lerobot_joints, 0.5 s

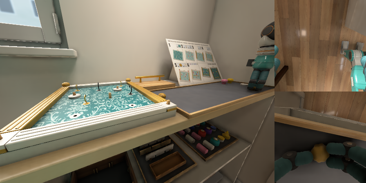R joints 82 120 -88 80 -60 65 49, 344 -685 809, 0 -1 -100, -28 96 -1, 18, tips 0 -19 129, 12 16 130, -12 16 130. L joints 97 124 -53 131 -65 93 -52, 330 396 954, -2 8 -100, 2 -100 -8, 126, tips 0 75 145, 12 -74 147, -12 -74 147. Torso joints 357. Base. Head -23 17. Camera 178 -36 924, 88 -37 -29, -39 -92 0
{"right_j1.pos": 82.2, "right_j2.pos": 119.5, "right_j3.pos": -87.8, "right_j4.pos": 80.0, "right_j5.pos": -59.8, "right_j6.pos": 64.8, "right_j7.pos": 48.7, "right_grip.pos": 14, "right_thumb_x.pos": 0.0, "right_thumb_y.pos": -18.8, "right_thumb_z.pos": 128.6, "right_index_x.pos": 11.5, "right_index_y.pos": 16.4, "right_index_z.pos": 130.2, "right_middle_x.pos": -11.5, "right_middle_y.pos": 15.7, "right_middle_z.pos": 130.1, "left_j1.pos": 97.2, "left_j2.pos": 123.7, "left_j3.pos": -53.1, "left_j4.pos": 131.0, "left_j5.pos": -65.0, "left_j6.pos": 93.3, "left_j7.pos": -52.0, "left_grip.pos": 100, "left_thumb_x.pos": 0.0, "left_thumb_y.pos": 75.3, "left_thumb_z.pos": 145.5, "left_index_x.pos": 11.5, "left_index_y.pos": -74.1, "left_index_z.pos": 146.5, "left_middle_x.pos": -11.5, "left_middle_y.pos": -74.1, "left_middle_z.pos": 146.5, "t1.pos": 357.3, "forward.pos": 0.0, "left.pos": 0.0, "turn_left.pos": 0.0, "pan.pos": -22.8, "tilt.pos": 17.2}

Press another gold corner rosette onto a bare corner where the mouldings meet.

{"right_j1.pos": 82.7, "right_j2.pos": 123.7, "right_j3.pos": -82.1, "right_j4.pos": 87.2, "right_j5.pos": -63.2, "right_j6.pos": 68.9, "right_j7.pos": 53.2, "right_grip.pos": 2, "right_thumb_x.pos": 0.0, "right_thumb_y.pos": -11.0, "right_thumb_z.pos": 125.4, "right_index_x.pos": 11.5, "right_index_y.pos": 9.4, "right_index_z.pos": 127.1, "right_middle_x.pos": -11.5, "right_middle_y.pos": 10.5, "right_middle_z.pos": 127.5, "left_j1.pos": 97.2, "left_j2.pos": 123.8, "left_j3.pos": -53.2, "left_j4.pos": 131.0, "left_j5.pos": -65.0, "left_j6.pos": 93.2, "left_j7.pos": -52.1, "left_grip.pos": 100, "left_thumb_x.pos": 0.0, "left_thumb_y.pos": 75.2, "left_thumb_z.pos": 145.5, "left_index_x.pos": 11.5, "left_index_y.pos": -74.1, "left_index_z.pos": 146.5, "left_middle_x.pos": -11.5, "left_middle_y.pos": -74.1, "left_middle_z.pos": 146.5, "t1.pos": 357.3, "forward.pos": 0.0, "left.pos": 0.0, "turn_left.pos": 0.0, "pan.pos": -22.7, "tilt.pos": 17.2}
